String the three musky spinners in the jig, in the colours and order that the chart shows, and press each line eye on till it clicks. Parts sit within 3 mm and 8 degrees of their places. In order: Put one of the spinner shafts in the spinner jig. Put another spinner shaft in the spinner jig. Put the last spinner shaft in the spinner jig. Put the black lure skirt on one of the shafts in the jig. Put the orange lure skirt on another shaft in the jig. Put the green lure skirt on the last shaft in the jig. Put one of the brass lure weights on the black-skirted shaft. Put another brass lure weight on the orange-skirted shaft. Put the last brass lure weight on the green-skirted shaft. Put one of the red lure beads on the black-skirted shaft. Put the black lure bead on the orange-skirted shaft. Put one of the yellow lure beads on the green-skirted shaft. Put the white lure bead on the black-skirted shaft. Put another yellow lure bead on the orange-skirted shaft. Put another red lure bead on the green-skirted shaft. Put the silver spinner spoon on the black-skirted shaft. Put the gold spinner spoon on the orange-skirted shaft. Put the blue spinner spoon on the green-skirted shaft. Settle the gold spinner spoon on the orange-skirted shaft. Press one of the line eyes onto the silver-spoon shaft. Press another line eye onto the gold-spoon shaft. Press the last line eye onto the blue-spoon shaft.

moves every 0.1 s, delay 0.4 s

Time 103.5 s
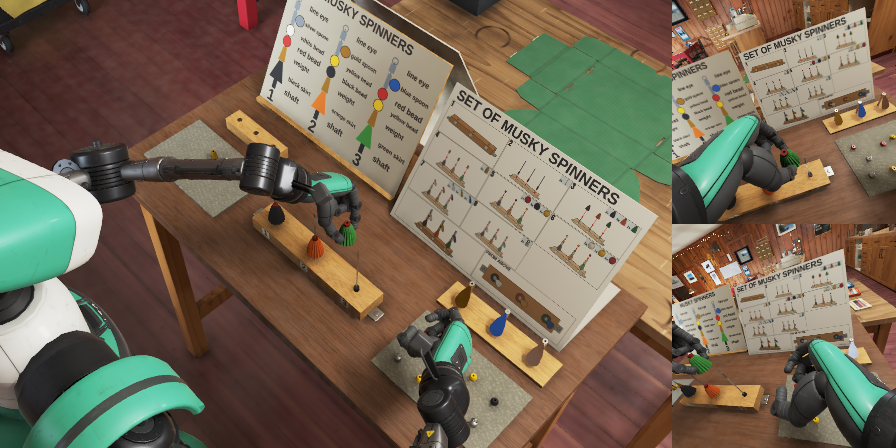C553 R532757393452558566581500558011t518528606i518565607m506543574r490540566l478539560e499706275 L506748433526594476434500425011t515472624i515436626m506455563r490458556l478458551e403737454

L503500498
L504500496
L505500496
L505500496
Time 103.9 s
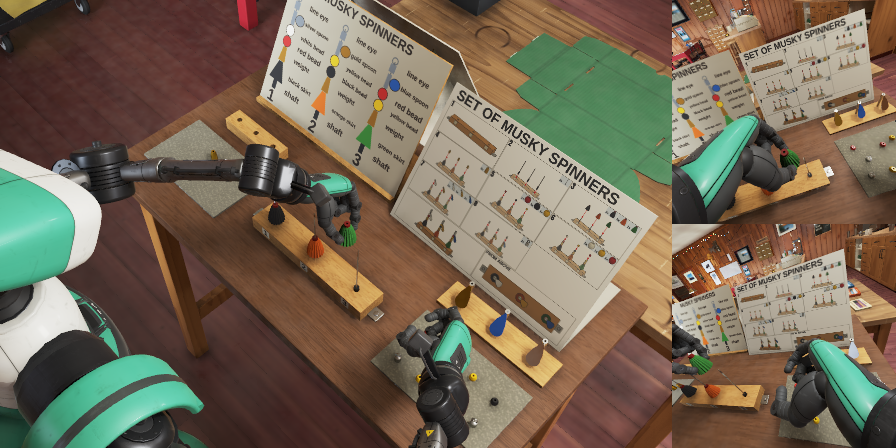C553 R532757393452558566581500558011t518528606i518565607m506543574r490540566l478539560e498706275 L506748433527593476434500425011t515472624i515436626m506455563r490458556l478458551e403737454

L504501497
L504501496
L504501496
L505500496
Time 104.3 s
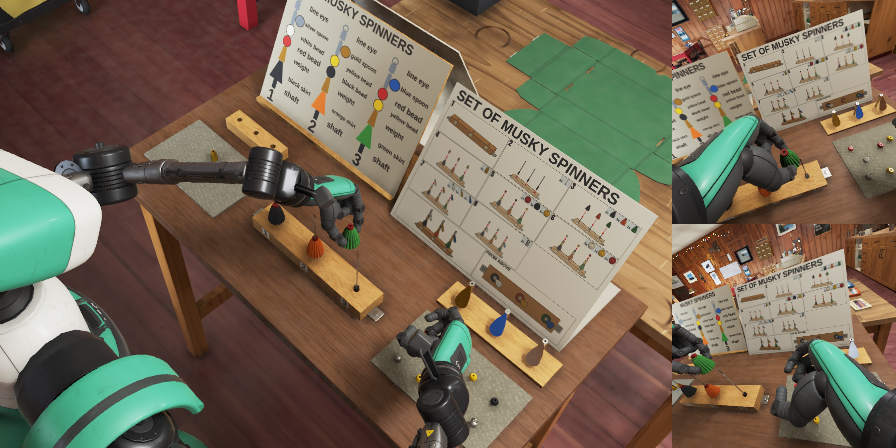C553 R532757393452558566581500558011t518528606i518565607m506543574r490540566l478539560e499706275 L507748432527593476434500425011t515472624i515436626m506455563r490458556l478458551e404737453

L504501496
L502503497
L501505499
L500505500
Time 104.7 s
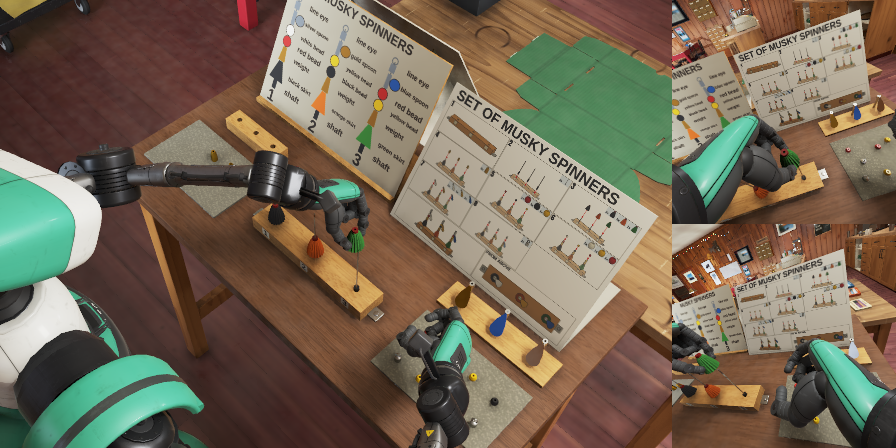C553 R532757393452558566581500558011t518528606i518565607m506543574r490540566l478539560e499706275 L509748430527593476434500425011t515472624i515436626m506455563r490458556l478458551e406737452

L500505500
L499506500
L499505501e498499502
L500503500
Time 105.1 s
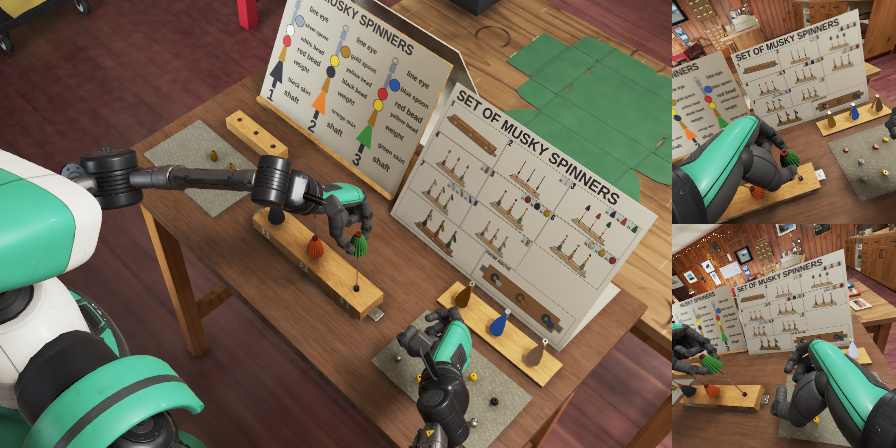C553 R532757393452558566581500558011t518528606i518565607m506543574r490540566l478539560e499706275 L510750429527593476434500425011t515472624i515436626m506455563r490458556l478458551e407737451

hold
hold
hold
L500507500
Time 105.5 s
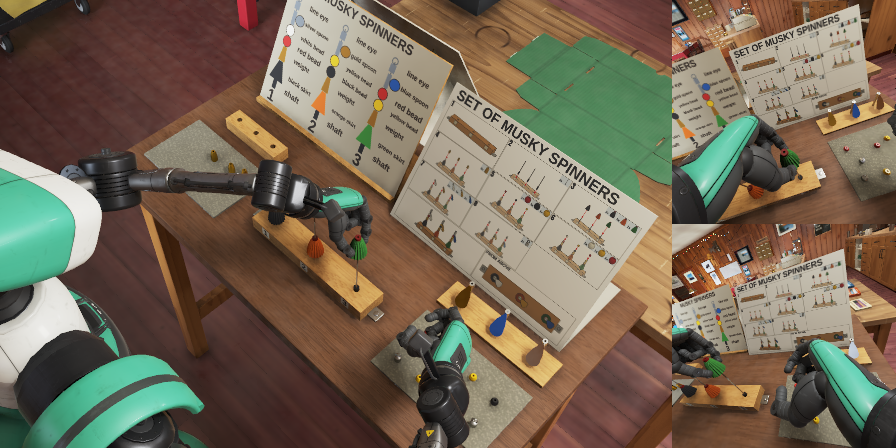C553 R532757393452558566581500558011t518528606i518565607m506543574r490540566l478539560e499706275 L510752429527593476434500425011t515472624i515436626m506455563r490458556l478458551e406738451

L500516500
L499527501
L499532501
L500535500
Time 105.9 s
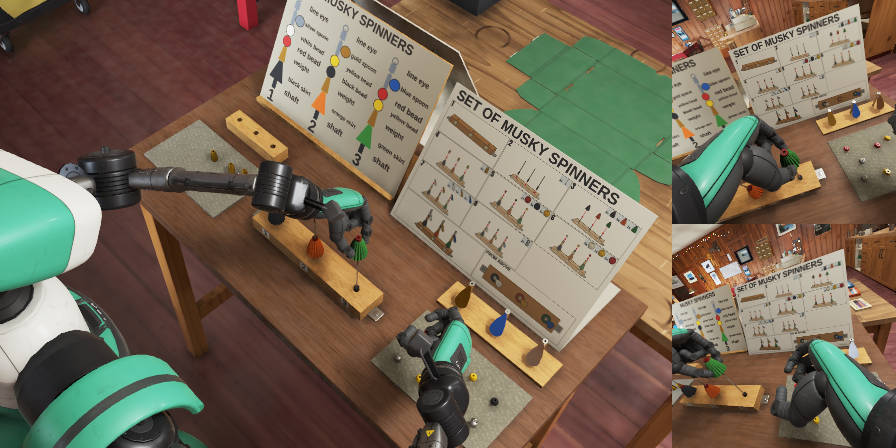C553 R532757393452558566581500558011t518528606i518565607m506543574r490540566l478539560e499706275 L510752429527593476434500425011t515472624i515436626m506455563r490458556l478458551e406737452

L500535499
L500534499e494509497
L500531500
L500523500
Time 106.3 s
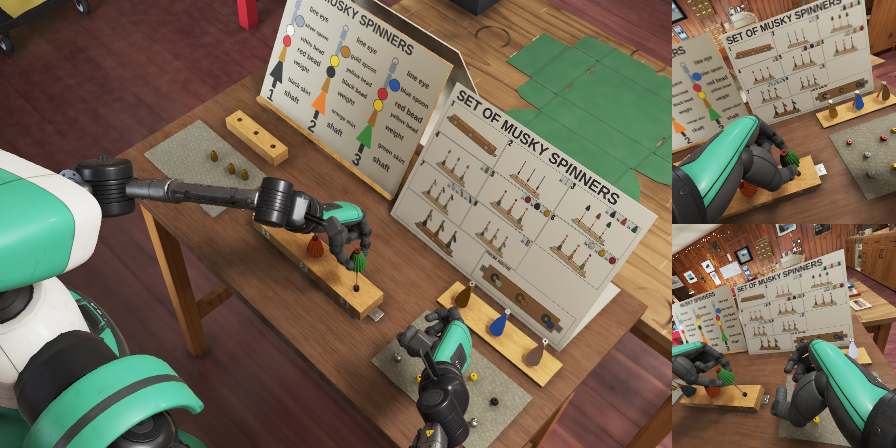C553 R532757393452558566581500558011t518528606i518565607m506543574r490540566l478539560e499706275 L510764429527593476434500425011t515472624i515436626m506455563r490458556l478458551e404741451

L500515500t500493498i501507498r500499500
Lt500498499i500502499
Lt500501500i500499500r500501500
Lt500501500i500499500r500501500
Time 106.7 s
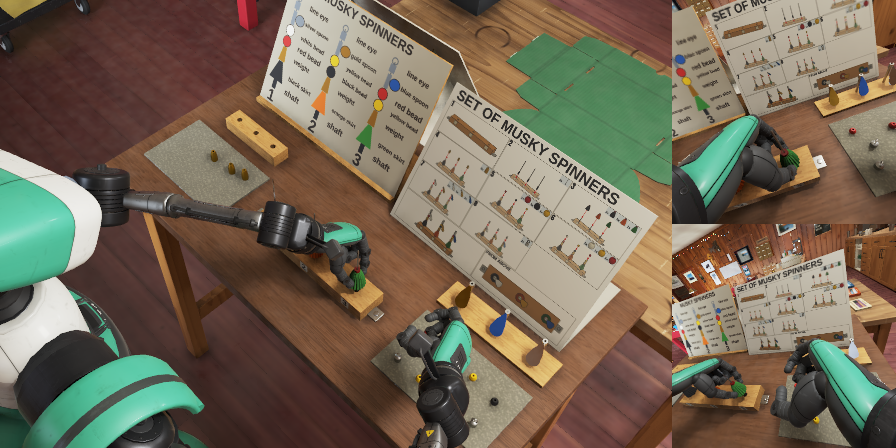C553 R532757393452558566581500558011t518528606i518565607m506543574r490540566l478539560e499706275 L510777429527593476434500425011t515472624i515436626m506455563r490458556l478458551e401746449

Lt500502500i500498500
Lt500502500i500498500
Lt500505500i500494500m500500502r500500501l500501501
Lm500501506r500502503
Lt500503500r500501506l501502505
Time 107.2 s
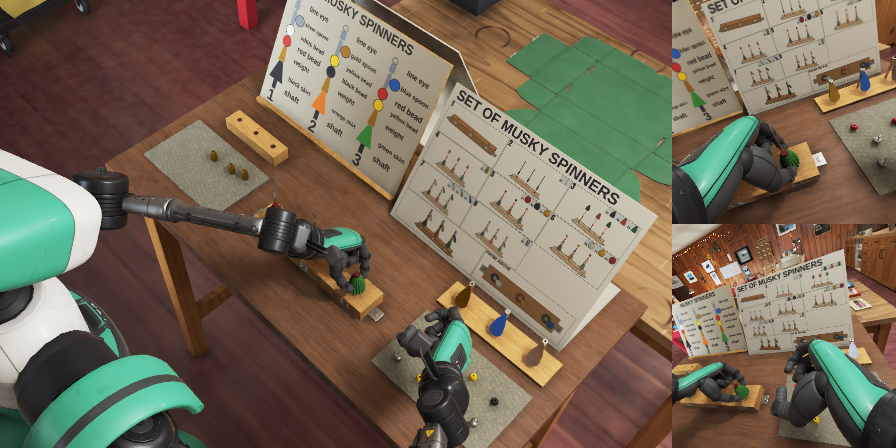C553 R532757393452558566581500558011t518528606i518565607m506543574r490540566l478539560e499706275 L511780429527593476434500425014t515474624i515434626m506455563r490458556l478458551e400747448

Lm500500506r500501504l500501503
Lm500500506r500500503l501501506
Lm500500502r500500502
Lm500500502l501501504
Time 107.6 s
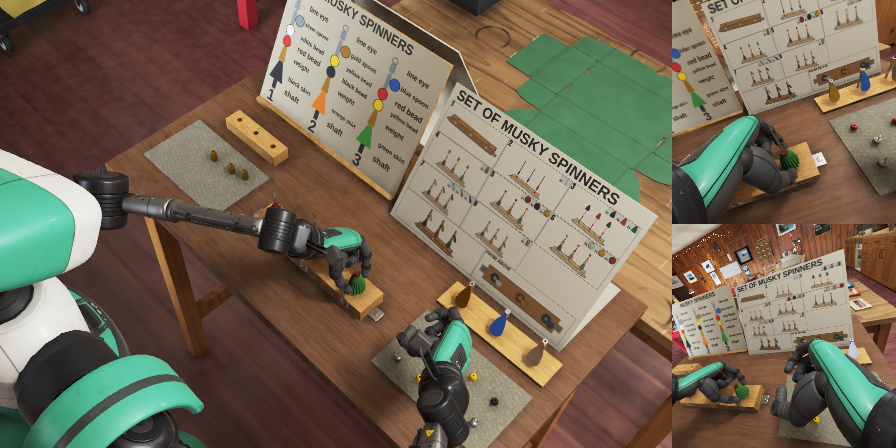C553 R532757393452558566581500558011t518528606i518565607m506543574r490540566l478539560e499706275 L511780429527593476434500425020t515478624i515429626m506456565r490459557l478459552e400747448

Lm500500502r500500502
Lr500500502
L500499500m500500502
L500492500r500500502
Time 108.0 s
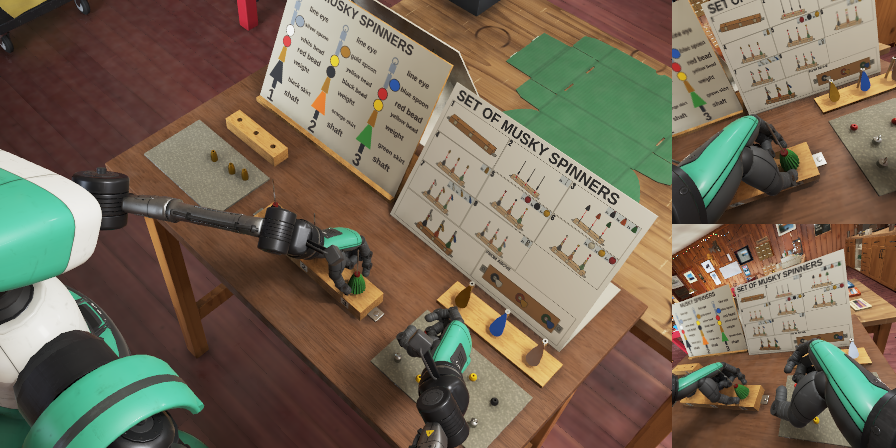C553 R532757393452558566581500558011t518528606i518565607m506543574r490540566l478539560e499706275 L511780429527593476434500425021t515479624i515428626m506456572r491460562l479460558e400747448

L499483500
L500468500
L500457500
L500450500
L499451500e512480507
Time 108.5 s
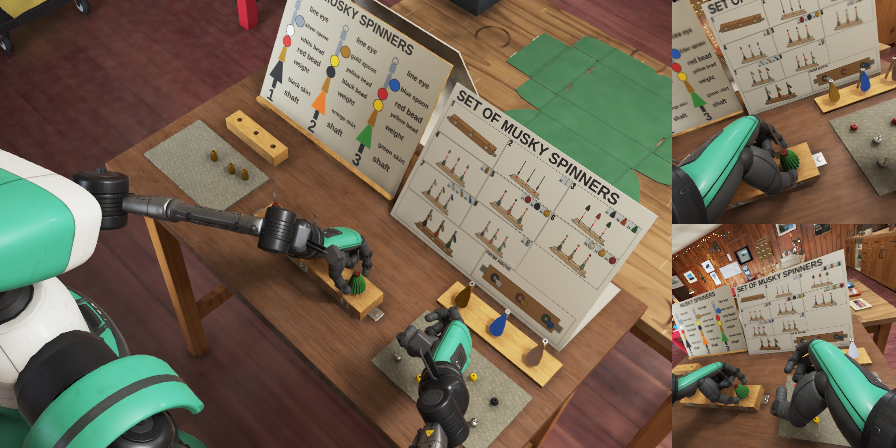C553 R532757393452558566581500558011t518528606i518565607m506543574r490540566l478539560e499706275 L511779429527593476434500425021t514479624i515428626m506457574r491460565l479461559e400747448

L498457502
L495466506t501497500i500504500
L486480516500500501500t501498500i500503500
L477490526500499501500t501493499i501507499m500500498r499500498l500500499
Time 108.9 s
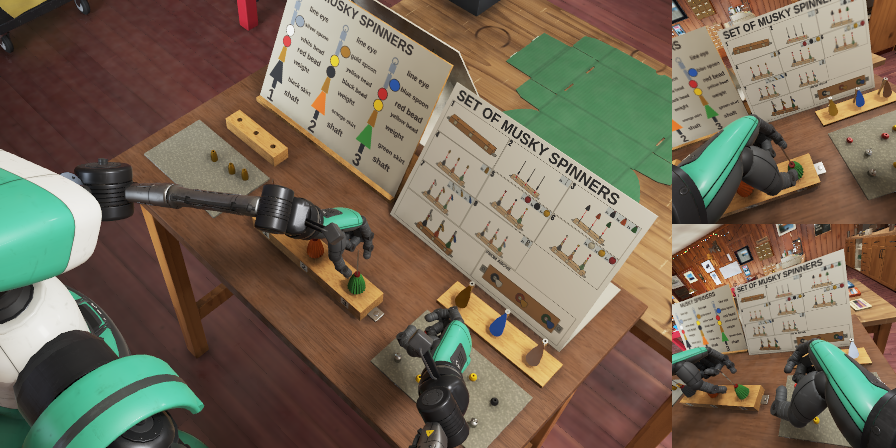C553 R532757393452558566581500558011t518528606i518565607m506543574r490540566l478539560e499706275 L510763429527593476434500425021t515479624i515428626m506457574r491460566l479461559e403742450

L470498535t500497500i500503500m500500501r499500500l500500501
L466499539500499501500t500497499i500505499m499500500l500500499e463500520
L464500542501499501500t499501500i499499500m500500501r500500501l500500501
L464500542501499501500t500500501
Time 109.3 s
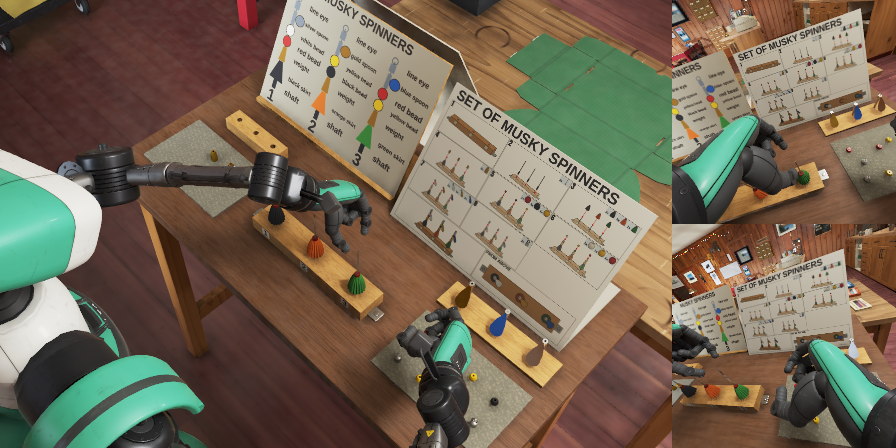C553 R532757393452558567581500558011t518528606i518565607m506543574r490540566l478539560e498706275 L508749432527593477434500425019t515477624i515430626m506457574r491460566l479461559e404737453

L464500541500499501500t500500501
L464500541500499501500
L464500542
L464500542500499501500e458491508
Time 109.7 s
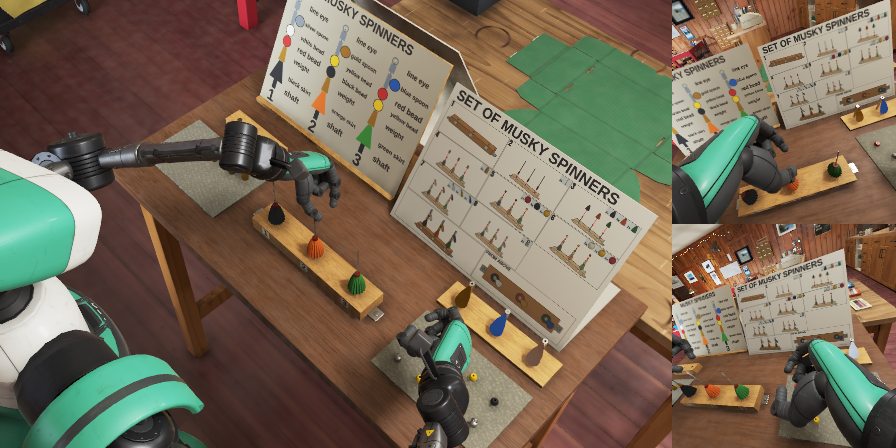C553 R532757393452558566581500558011t518528606i518565607m506543574r490540566l478539560e499706275 L495748448527594478435500424013t515473624i515435625m506457574r490460566l479461559e390737461

L463502541500498501500e459489506
L464504541e460490504
L465512539501499501500e462493500
L467519538501499501500e464494497
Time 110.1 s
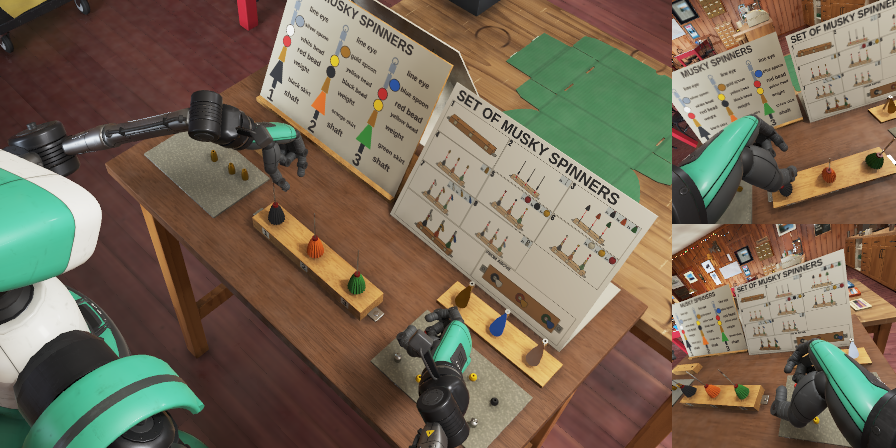C553 R532757393452558566581500558011t518528606i518565607m506543574r490540566l478539560e499706275 L480748465526594479436500423014t515474625i515433625m506457574r490460566l479461560e374736466

L470528535e468495495
L473536532500498501500e472497494
L475540528
L476540527501498500500
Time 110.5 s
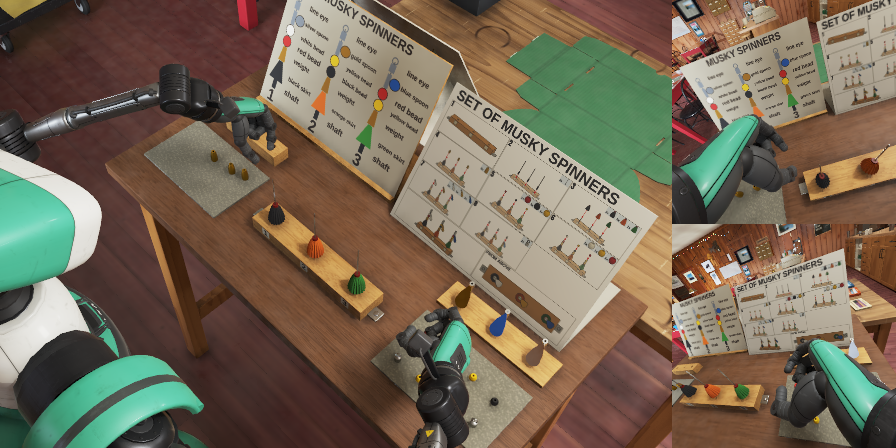C553 R532757393452558566581500558011t518528606i518565607m506543574r490540566l478539560e499706275 L466751482526595480438500422014t515473625i515433625m506457574r490460566l479461560e357732468

L476539527
L477536526
L482528520500499501500
L487518514
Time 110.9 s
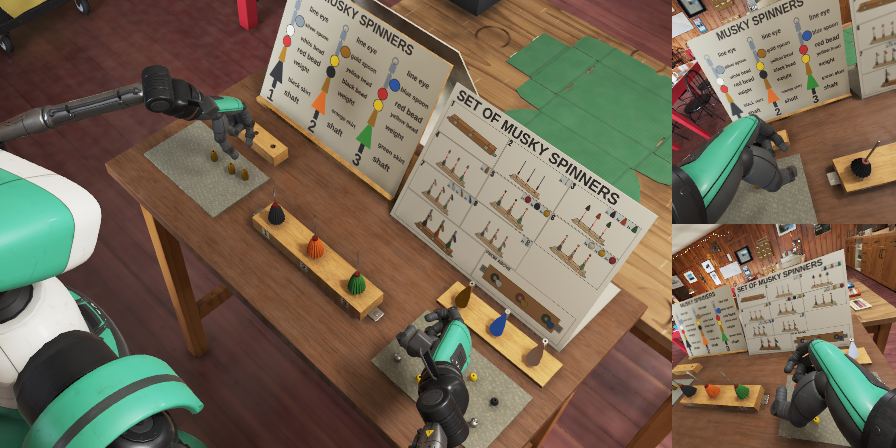C553 R532757393452558566581500558011t518528606i518565607m506543574r490540566l478539560e499706275 L455764495525595480439500421014t515473625i515433625m506457574r490460566l479461560e345731466

L494508506
L498503502
hold
hold
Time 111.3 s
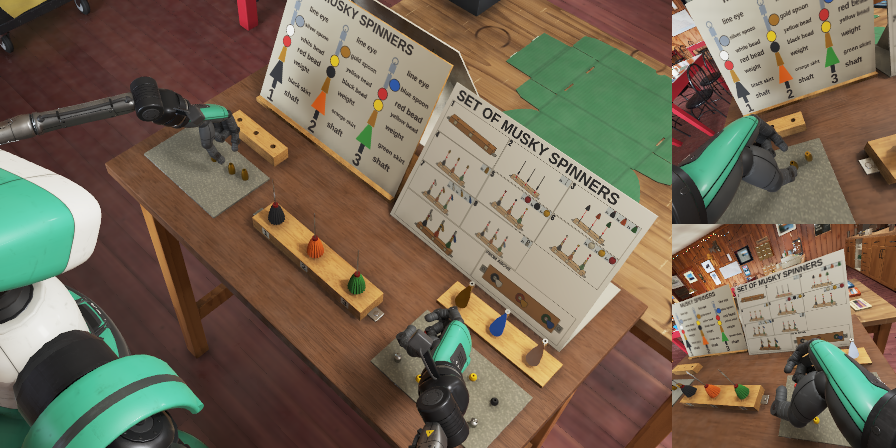C553 R532757393452558566581500558011t518528606i518565607m506543574r490540566l478539560e499706275 L446778506525595481440500420014t515473625i515433625m506457574r490460566l479461560e340731464

L502505498
L503511497
L505517496
L505519496
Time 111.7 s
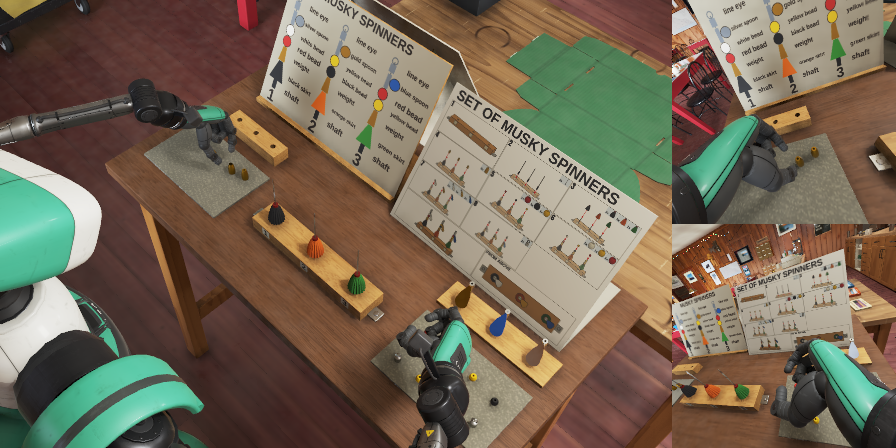C553 R532757393452558566581500558011t518528606i518565607m506543574r490540566l478539560e499706275 L444781508525595482441500420014t515473625i515433625m506457574r490460566l479461560e339731463

L505516496
L502510498
L501504499
hold
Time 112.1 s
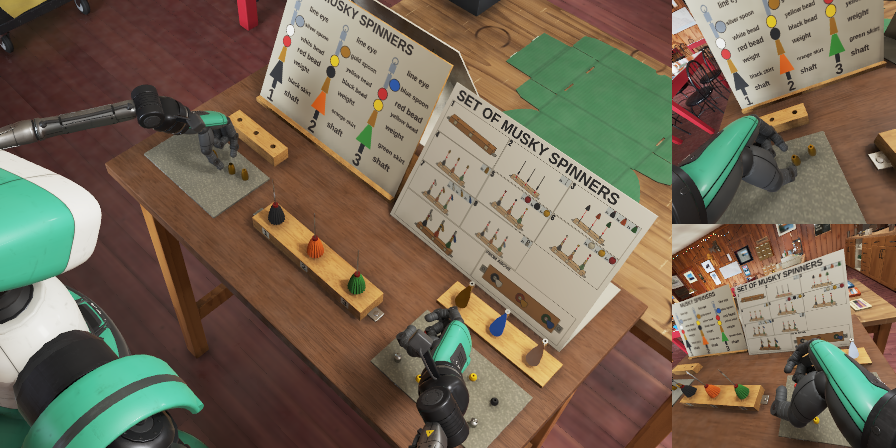C553 R532757393452558566581500558011t518528606i518565607m506543574r490540566l478539560e499706275 L445785507524595482441500419014t515473625i515433625m506457574r490460566l479461560e341733463

hold
Lt500494500i500504500
hold
Lt500494500i500504500
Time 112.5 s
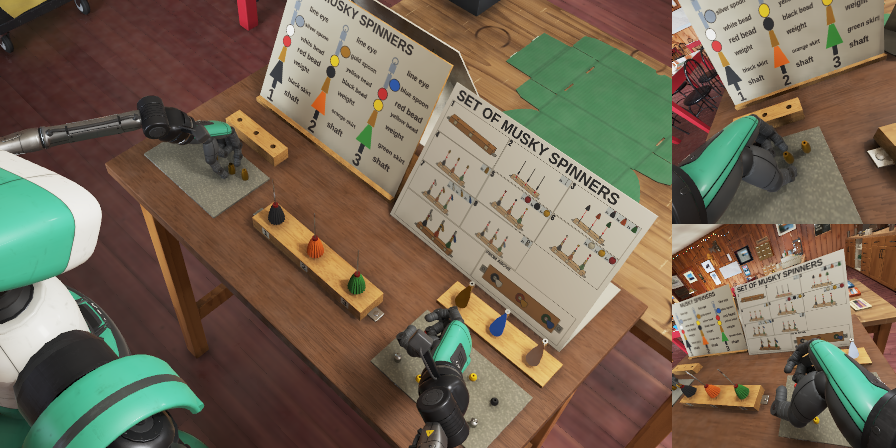C553 R532757393452558566581500558011t518528606i518565607m506543574r490540566l478539560e499706275 L447790506524595482441500420014t515473625i515433625m506457574r490460566l479461560e342736462

Lt500494500i501505500
Lt500495500
Lt499495499i500505500
Lt500498499i500501500
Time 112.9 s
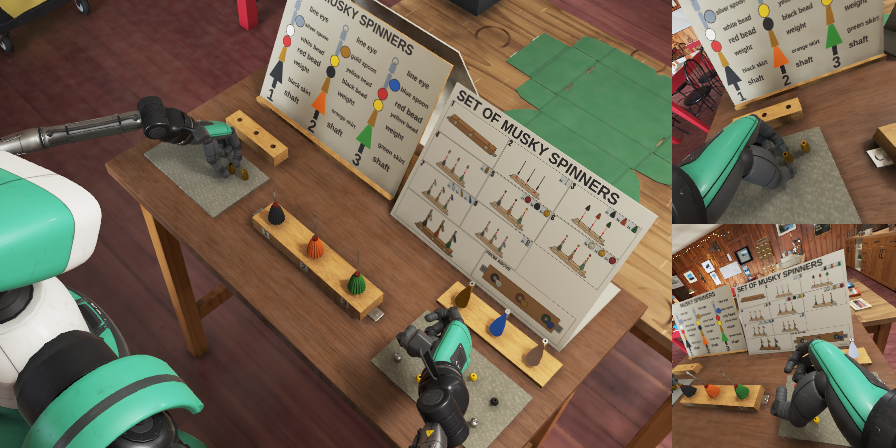C553 R532757393452558566581500558011t518528606i518565607m506543574r490540566l478539560e499706275 L447789506524595482441500420008t515469625i515436625m506457574r490460566l479461560e342736462

Lt500494498i501505498m500500499r500500499l500500499
Lt501491497i502509497m500500497r500500497l501500497
Lt501492498i501507498
Lt500495499i500504499m500500497r500500497
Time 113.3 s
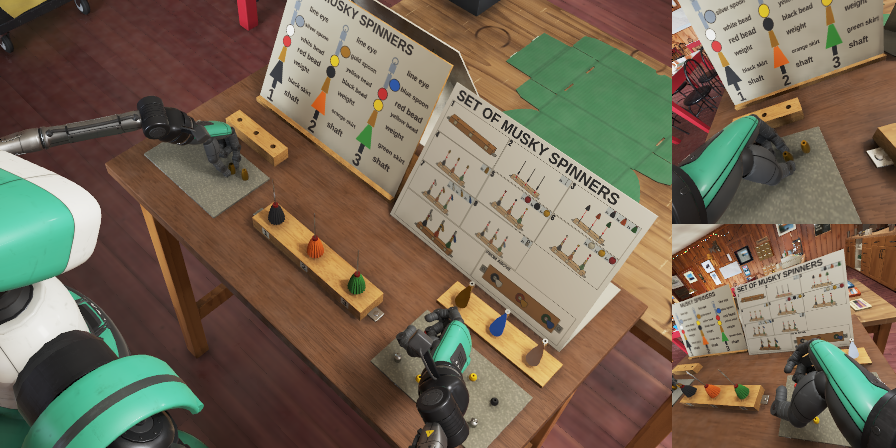C553 R532757393452558566581500558011t518528606i518565607m506543574r490540566l478539560e499706275 L447789506524595482441500420003t515465625i515439626m506457574r490460566l479461560e342736462

Lt500496499i500503499m500500497r500500497l500500497
Lm500500497r500499498
Ll500499498
hold
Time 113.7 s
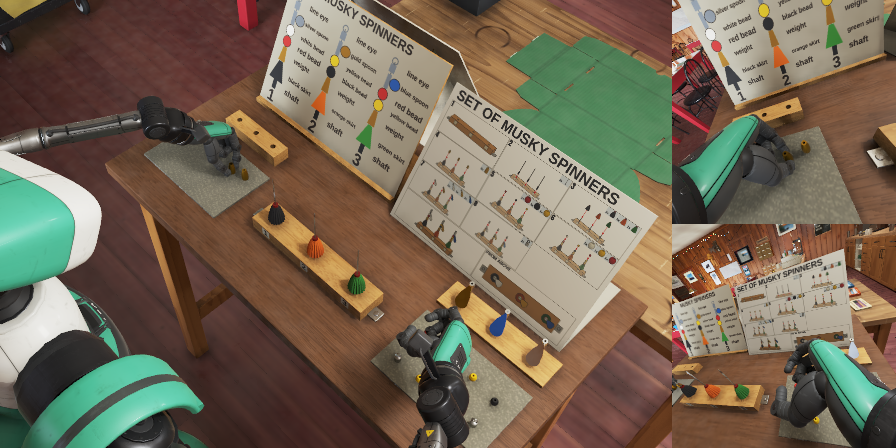C553 R532757393452558566581500558011t518528606i518565607m506543574r490540566l478539560e499706275 L447790506524595482441500420002t516465624i516440625m507457571r490460563l479461557e342736462

L500497500
L500491500
L500483501
L500474500
L502466498
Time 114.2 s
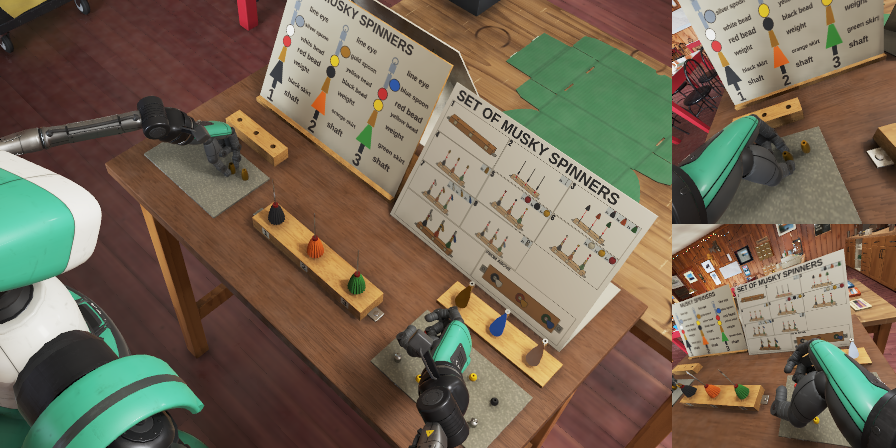C553 R532757393452558566581500558011t518528606i518565607m506543574r490540566l478539560e499706275 L447790506524595482441500420002t515465624i516439625m507456568r490459561l479460555e342736462

L505458493
L510457485500501500500
L515459477500502500500
L519462471500503500500t500495499i500505499r500499499
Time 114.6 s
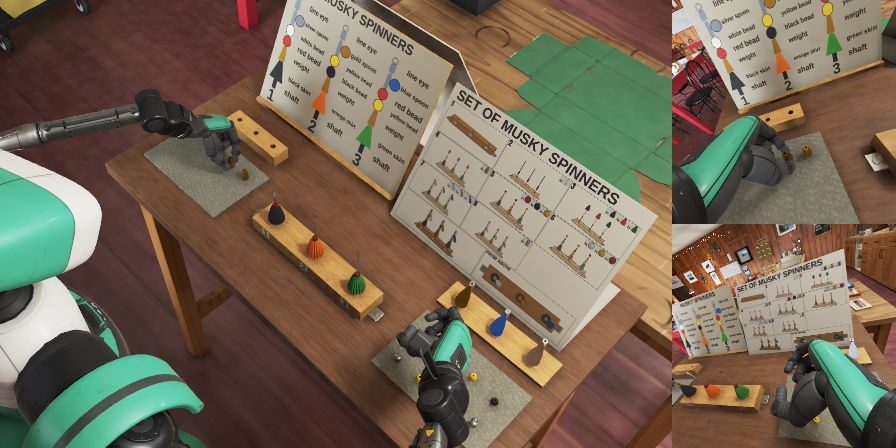C553 R532757393452558566581500558011t518528606i518565607m506543574r490540566l478539560e499706275 L447783506525595482441500419002t515465624i516439625m507456568r490459561l479460555e341734463

L521462469500503500500t501494498i501506498m500500499
L523465468500503500500t501493498i501507498m500499498r500499498l500499499e520499507
L524469466500503500500i501508498r500499498l500499498e524500507
L525477463500503500500t500492498i501508498m500500497r500499497e527503505
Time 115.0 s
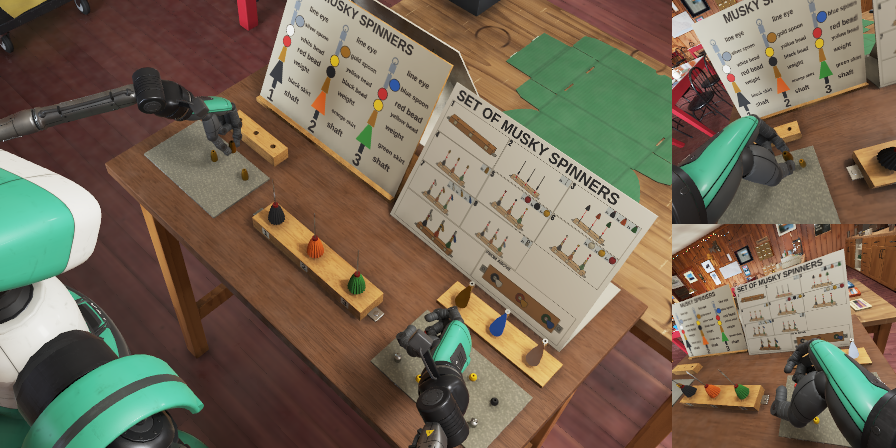C553 R532757393452558566581500558011t518528606i518565607m506543574r490540566l478539560e499706275 L450767500525595482440500420002t515465624i516439625m507456568r490459561l479460555e342730465

L526486461499503500500m500500497l500499498
L523494466r499499498
L517499476500502500500t500493498i501506498
L509501487t500494498
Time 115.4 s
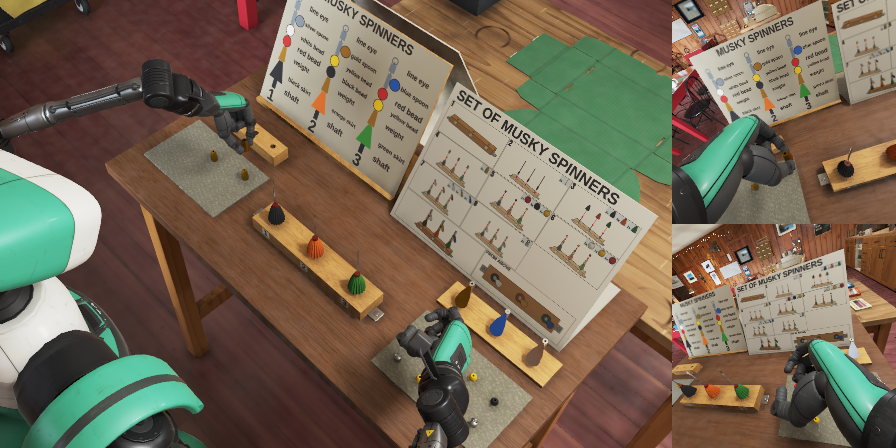C553 R532757393452558566581500558011t518528606i518565607m506543574r490540566l478539560e499706275 L459753487524595481437501423002t516465624i516440625m507456567r490458559l478459554e350730467

L503501495t500496499i500503499m500500501r500501501l501501501
L500500499m500500503r500501502l501501502
Lr500501503
Li501504499m500500503l500501502
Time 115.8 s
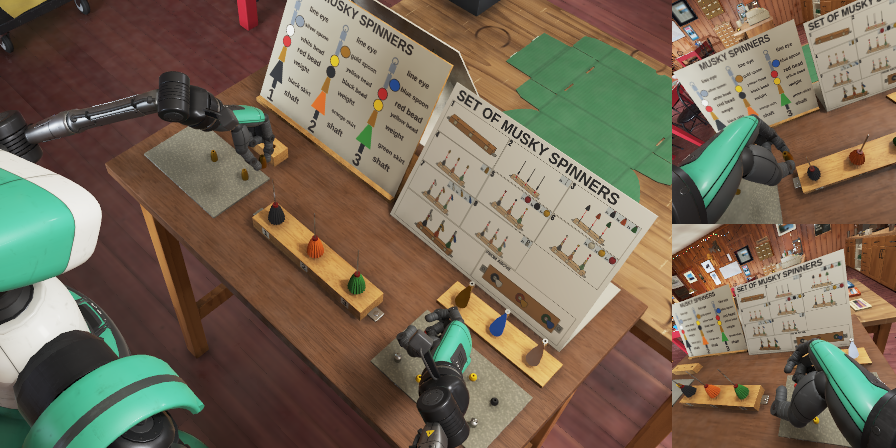C553 R532757393452558566581500558011t518528606i518565607m506543574r490540566l478539560e499706275 L468749473523595480434500425002t516465625i516440625m507456564r490457557l478458552e360733468

L501500499
L502500498
L503500496
L504500496
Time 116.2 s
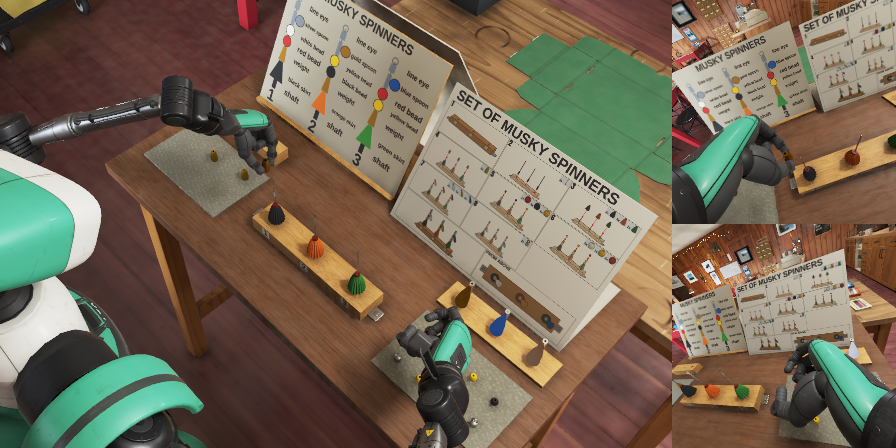C553 R532757393452558566581500558011t518528606i518565607m506543574r490540566l478539560e499706275 L469749472523595480434500425002t515465625i515439625m507456566r490458559l479459553e361733468

L504501496
L504501496
L504501496
L504501496
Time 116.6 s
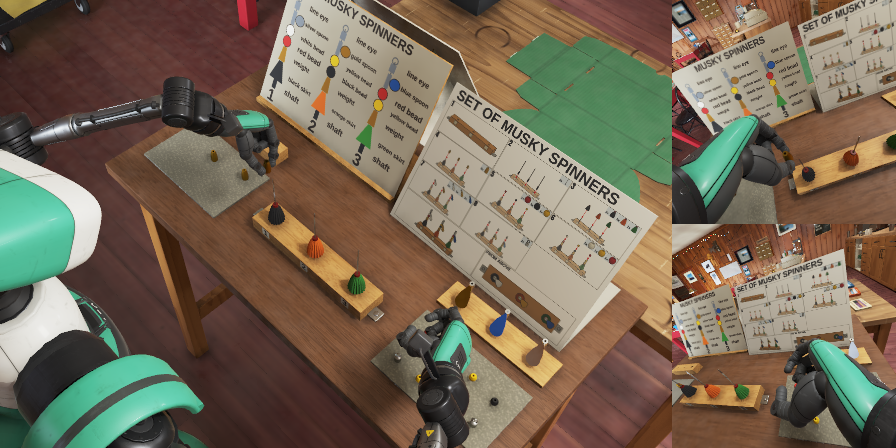C553 R532757393452558566581500558011t518528606i518565607m506543574r490540566l478539560e499706275 L470750471523595480434500425002t515465625i516439625m507456568r490458560l478460554e362734467

L502502497
L501504498
L500505499
L500505500
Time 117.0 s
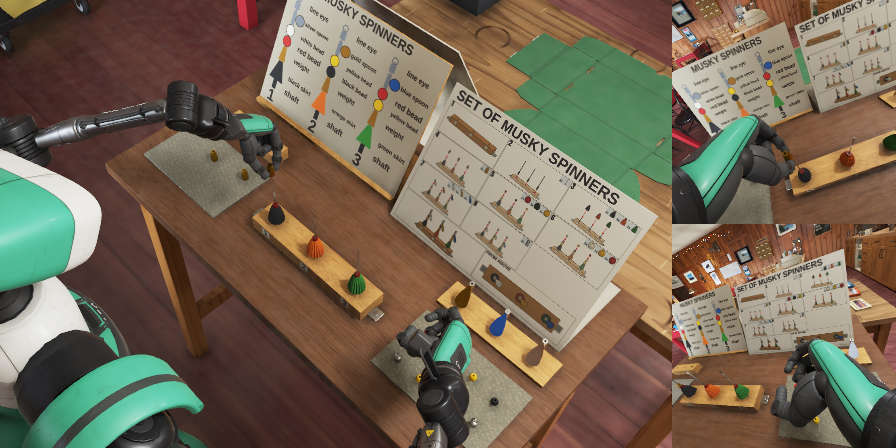C553 R532757393452558566581500558011t518528606i518565607m506543574r490540566l478539560e499706275 L471750469523595480434500425002t515465625i516439625m507456568r490458560l478460554e364734467

L500505500
L500506500
L499504500
hold
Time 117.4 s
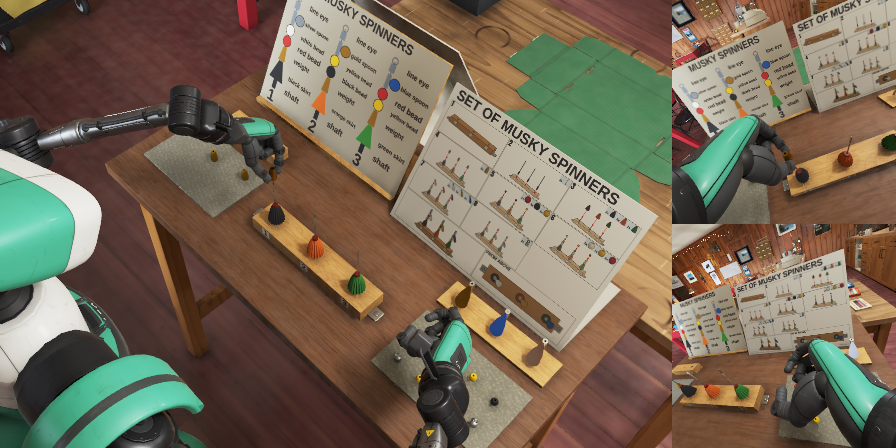C553 R532757393452558566581500558011t518528606i518565607m506543574r490540566l478539560e499706275 L472752468523595480434500425002t515465625i516439625m507456568r490458560l478460554e364735467

L500500500
hold
L500500500
L500503500
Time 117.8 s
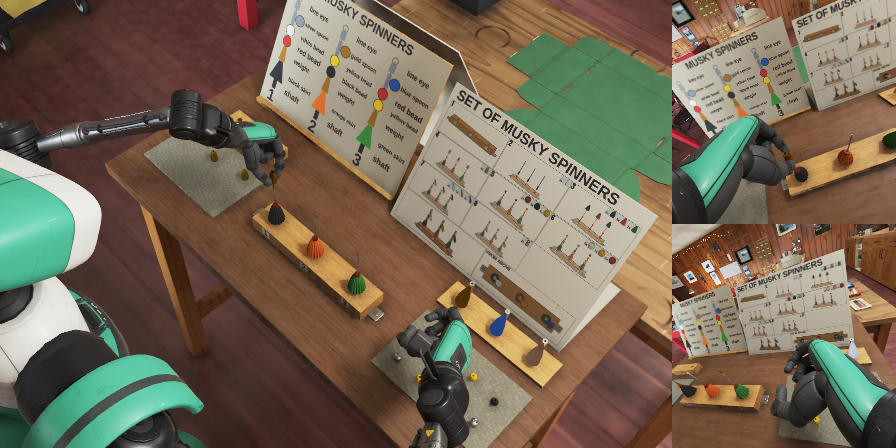C553 R532757393452558566581500558011t518528606i518565607m506543574r490540566l478539560e499706275 L472754468523595480434500425002t515465625i516439625m507456568r490458560l478460554e364736466

L500508500
L500517500
L499524500
L499528500
L500527500
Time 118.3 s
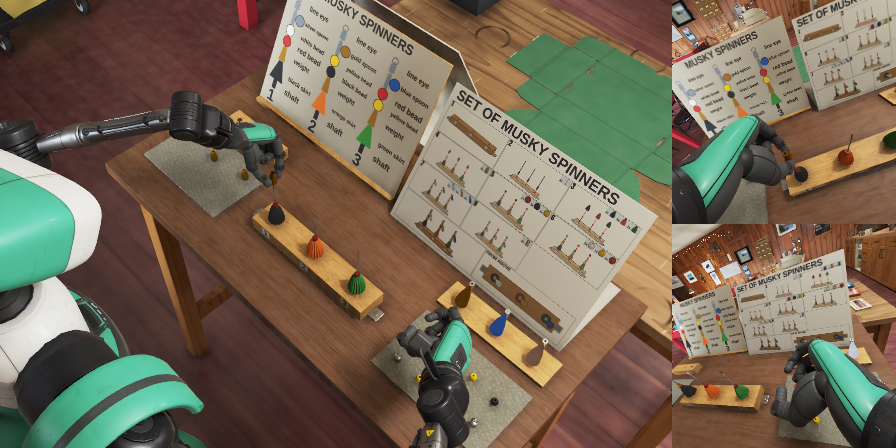C553 R532757393452558566581500558011t518528606i518565607m506543574r490540566l478539560e499706275 L472755468523595480434500425002t515465625i516439625m507456568r490458560l478460554e364736466

L500522500
L500514500
L500508500t500498499i500502499
Lt500499500i500501500
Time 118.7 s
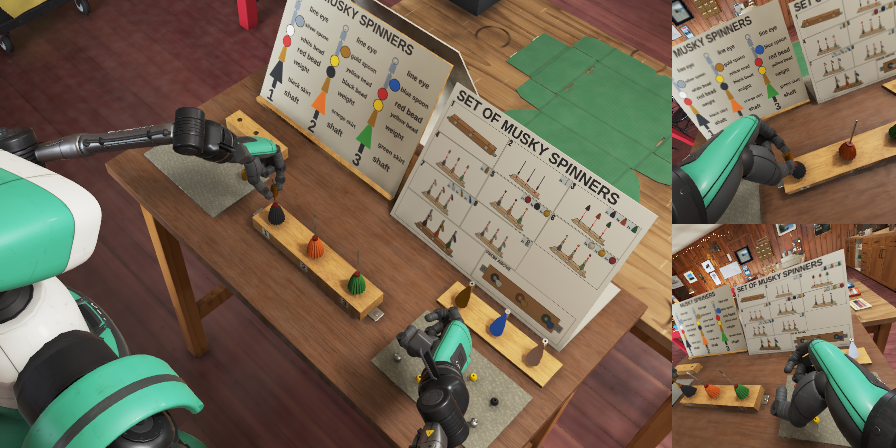C553 R532757393452558566581500558011t518528606i518565607m506543574r490540566l478539560e499706275 L472765468523595480434500425002t515465625i516439625m507456568r490458560l478460554e362739465

Lt500501500i500499500
Lt500502500i500498500
Lt500503500i500497500
Lt500503500i500497500
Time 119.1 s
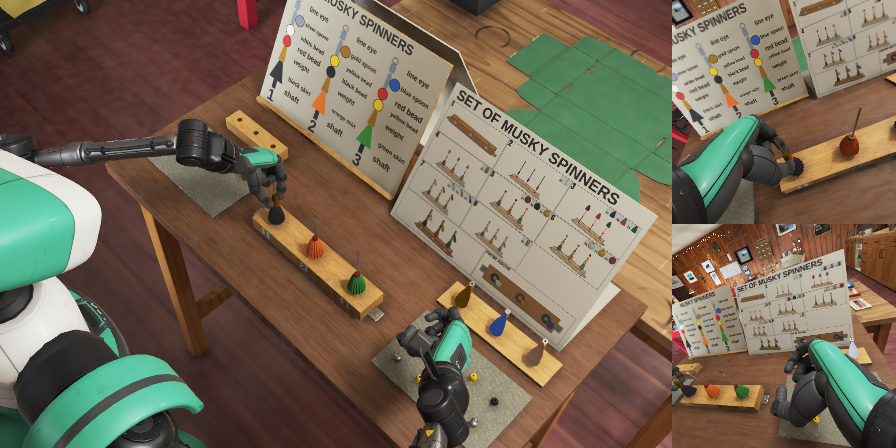C553 R532757393452558566581500558011t518528606i518565607m506543574r490540566l478539560e499706275 L472770469523595480434500425003t515465625i516439625m507456568r490458560l478460554e361741463

Lt500507500i500495500m500500502r500500502l500500502
Li499497500m500501504r500502503
Lr500502503
Lm499501504r500501503l501500502
Lm499500502
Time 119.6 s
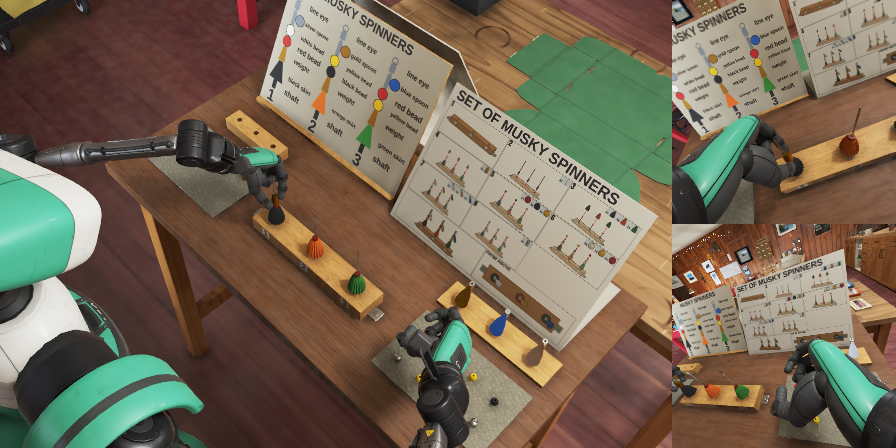C553 R532757393452558566581500558011t518528606i518565607m506543574r490540566l478539560e499706275 L472770468523595480434500425007t515468625i516436625m507456568r490458560l478460554e361741463

Lm500500502r500500502
Lr500500502l500500501
Ll500500501
hold
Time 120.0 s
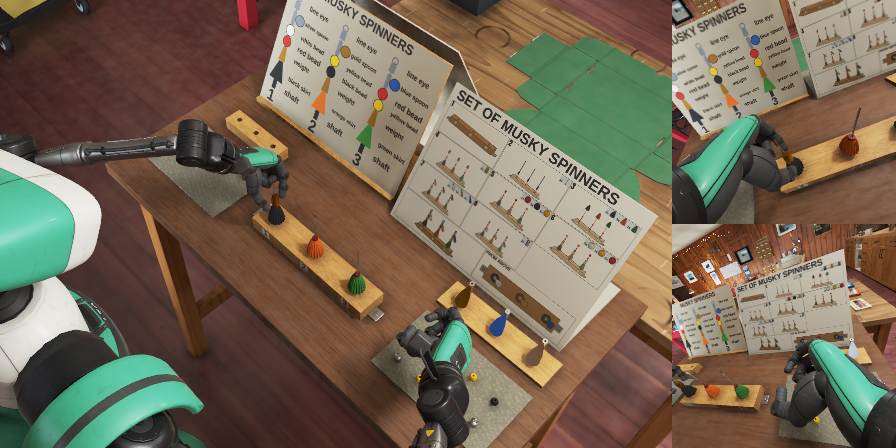C553 R532757393452558566581500558011t518528606i518565607m506543574r490540566l478539560e499706275 L472770468523595480434500425014t515474625i515433625m506457572r490460564l478460557e361741463

L499495500
L499488500l501501501
L500475500e504490507
L500463500
L499457501
L498459503
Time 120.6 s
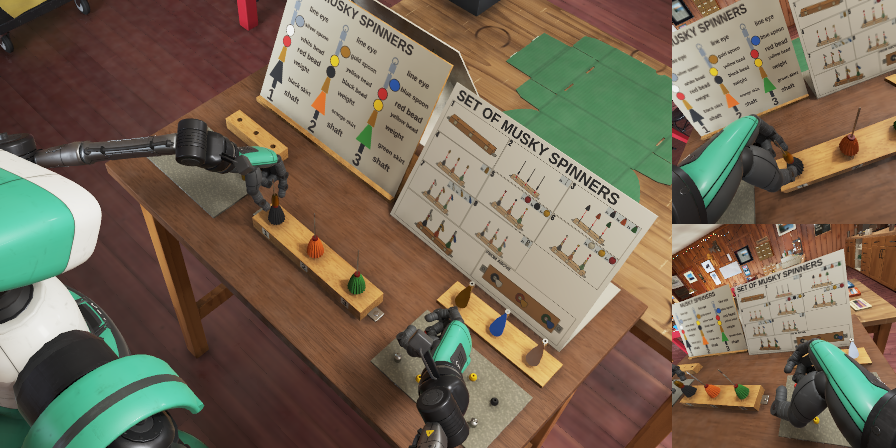C553 R532757393452558566581500558011t518528606i518565607m506543574r490540566l478539560e499706275 L472769468523595480434500425014t515474625i515433625m507457574r490460566l478460559e361741463

L494469510
L488482520
L481496532
L476506540
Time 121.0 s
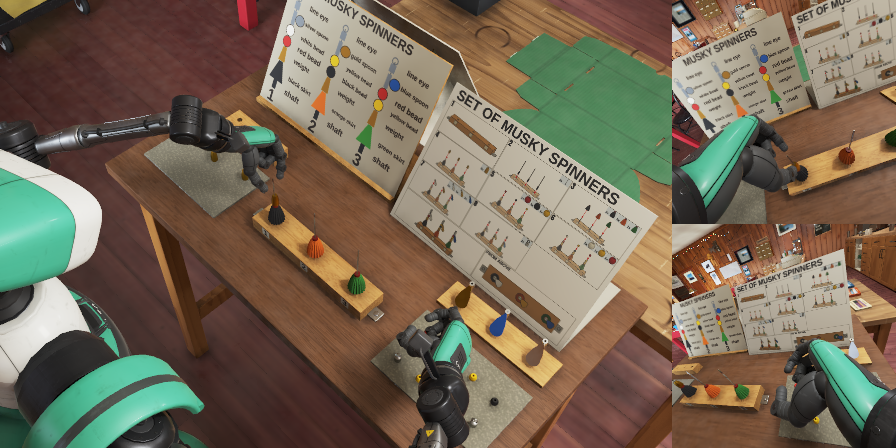C553 R532757393452558566581500558011t518528606i518565607m506543574r490540566l478539560e498706275 L472754469523595480434500425014t515474625i515433625m507457574r490460566l479461560e363737466

L475517542
L477529538
L480538533
L482542529
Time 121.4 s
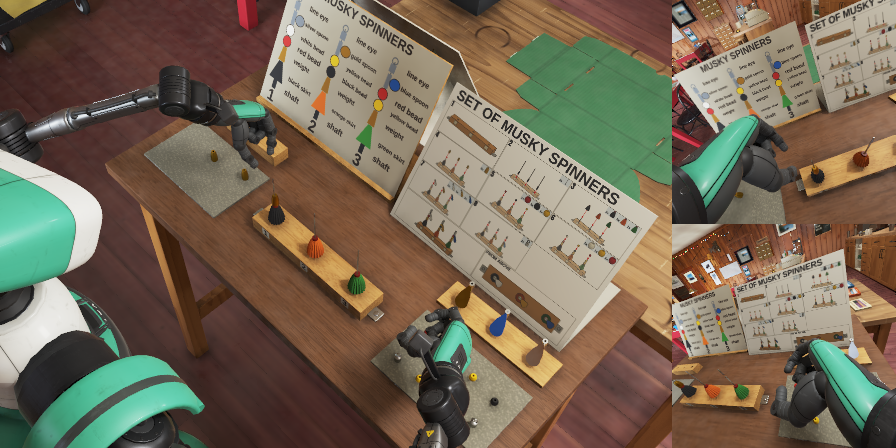C553 R532757393452558566581500558011t518528606i518565607m506543574r490540566l478539560e498706275 L466749478523595480434500425014t515474625i515433625m507457574r490460566l479461560e360733468

L484544526e486502495
L485545524
L488539519
L492529512
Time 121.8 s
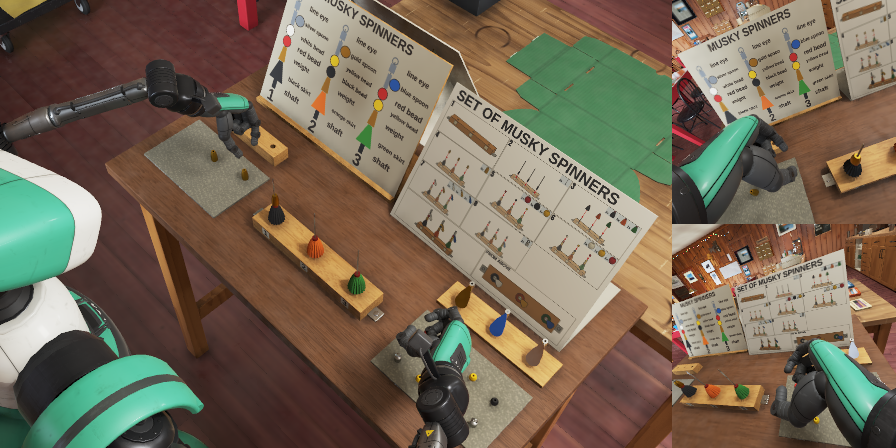C553 R532757393452558566581500558011t518528606i518565607m506543574r490540566l478539560e498706275 L458761494523595480434500425014t515474625i515433625m507457574r490460566l479461560e349732467

L496517506500500500500
hold
hold
hold
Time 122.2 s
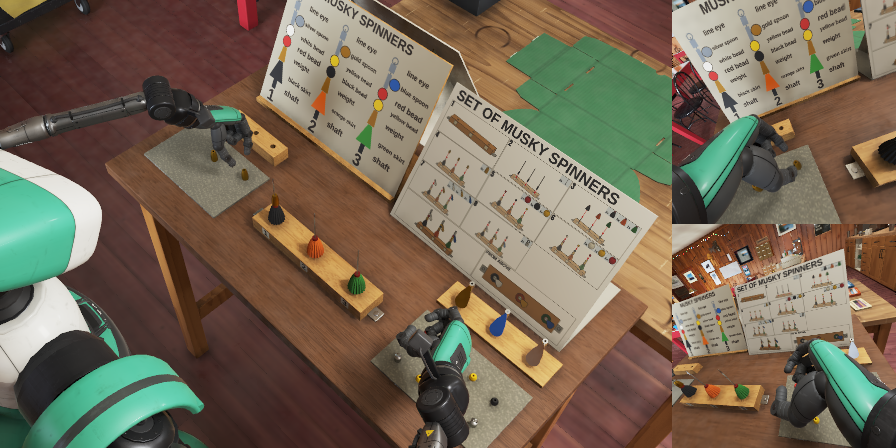C553 R532757393452558566581500558011t518528606i518565607m506543574r490540566l478539560e498706275 L452778503523595480434500425014t515474625i515433625m507457574r490460566l479461560e345734465

hold
L501505498
L503511497
L504517496
L505519495
